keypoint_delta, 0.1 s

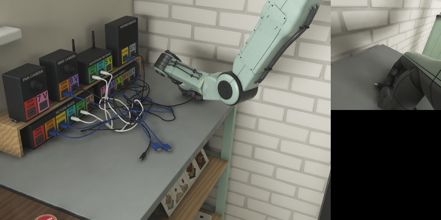R 133 709 1508, -1 85 53, 100 0 2, 0, tips 23 41 128, 25 66 130, 8 52 86, -14 49 77. Base. Camera 707, 1 46 89, 100 -2 0

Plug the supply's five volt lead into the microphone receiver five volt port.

R500497500500500500500500500t500504499i501496498m500500496r500500498 B500500500
